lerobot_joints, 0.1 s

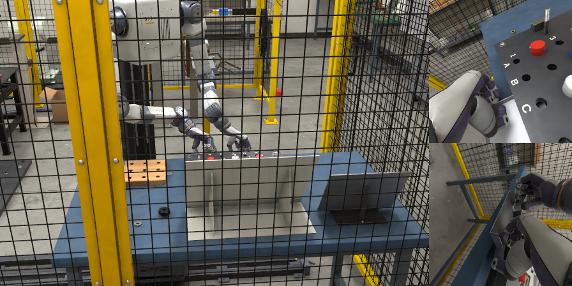R joints 29 15 -98 91 -29 -67 38, 400 30 6, 57 -36 -74, 54 84 1, 6, tips 17 32 106, 18 62 107, 6 43 74, -10 41 65, -21 39 59. L joints 2 13 -36 92 -28 -75 105, 473 162 0, 24 -15 -96, -54 -84 0, 6, tips 18 -32 106, 18 -62 108, 6 -43 74, -10 -40 64, -21 -39 59. Torso joints 880. Base. Camera 1787 -1134 910, -68 60 -42, 66 75 0
{"right_j1.pos": 29.2, "right_j2.pos": 15.4, "right_j3.pos": -97.5, "right_j4.pos": 90.6, "right_j5.pos": -28.9, "right_j6.pos": -67.2, "right_j7.pos": 38.4, "right_grip.pos": 6, "right_thumb_x.pos": 17.4, "right_thumb_y.pos": 32.0, "right_thumb_z.pos": 106.3, "right_index_x.pos": 18.4, "right_index_y.pos": 62.2, "right_index_z.pos": 107.4, "right_middle_x.pos": 6.3, "right_middle_y.pos": 43.4, "right_middle_z.pos": 74.1, "right_ring_x.pos": -9.8, "right_ring_y.pos": 41.1, "right_ring_z.pos": 64.9, "right_little_x.pos": -21.2, "right_little_y.pos": 39.0, "right_little_z.pos": 59.0, "left_j1.pos": 1.8, "left_j2.pos": 13.1, "left_j3.pos": -35.5, "left_j4.pos": 91.8, "left_j5.pos": -27.5, "left_j6.pos": -75.2, "left_j7.pos": 104.5, "left_grip.pos": 6, "left_thumb_x.pos": 17.5, "left_thumb_y.pos": -32.1, "left_thumb_z.pos": 106.4, "left_index_x.pos": 17.8, "left_index_y.pos": -62.2, "left_index_z.pos": 107.9, "left_middle_x.pos": 6.4, "left_middle_y.pos": -43.2, "left_middle_z.pos": 73.6, "left_ring_x.pos": -9.5, "left_ring_y.pos": -40.0, "left_ring_z.pos": 64.3, "left_little_x.pos": -21.4, "left_little_y.pos": -39.2, "left_little_z.pos": 59.0, "t1.pos": 879.9, "forward.pos": 0.0, "left.pos": 0.0, "turn_left.pos": 0.0}

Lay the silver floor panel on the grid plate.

{"right_j1.pos": 29.5, "right_j2.pos": 15.8, "right_j3.pos": -97.3, "right_j4.pos": 89.8, "right_j5.pos": -28.8, "right_j6.pos": -66.0, "right_j7.pos": 38.7, "right_grip.pos": 6, "right_thumb_x.pos": 17.4, "right_thumb_y.pos": 32.0, "right_thumb_z.pos": 106.3, "right_index_x.pos": 18.3, "right_index_y.pos": 61.8, "right_index_z.pos": 107.6, "right_middle_x.pos": 6.3, "right_middle_y.pos": 43.5, "right_middle_z.pos": 74.5, "right_ring_x.pos": -9.8, "right_ring_y.pos": 40.1, "right_ring_z.pos": 65.9, "right_little_x.pos": -21.3, "right_little_y.pos": 39.0, "right_little_z.pos": 59.5, "left_j1.pos": 2.7, "left_j2.pos": 12.1, "left_j3.pos": -35.7, "left_j4.pos": 89.9, "left_j5.pos": -27.9, "left_j6.pos": -74.5, "left_j7.pos": 104.8, "left_grip.pos": 6, "left_thumb_x.pos": 17.5, "left_thumb_y.pos": -31.4, "left_thumb_z.pos": 105.9, "left_index_x.pos": 17.7, "left_index_y.pos": -62.1, "left_index_z.pos": 107.6, "left_middle_x.pos": 6.3, "left_middle_y.pos": -43.7, "left_middle_z.pos": 74.0, "left_ring_x.pos": -9.5, "left_ring_y.pos": -40.0, "left_ring_z.pos": 65.7, "left_little_x.pos": -21.2, "left_little_y.pos": -39.1, "left_little_z.pos": 59.4, "t1.pos": 879.9, "forward.pos": 0.0, "left.pos": -0.1, "turn_left.pos": 0.0}
